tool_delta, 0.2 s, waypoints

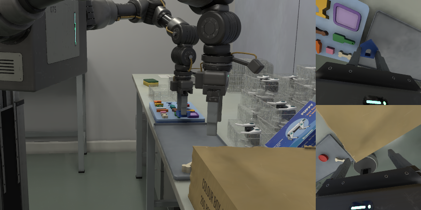R 130 248 926, 0 100 0, -22 0 -98, 110. L 98 383 1607, 0 100 -1, 24 -1 -97, 41. Camera 452, 0 22 98, 100 -2 0

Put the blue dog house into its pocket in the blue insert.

R500500499500500500500 L527431499501501506490
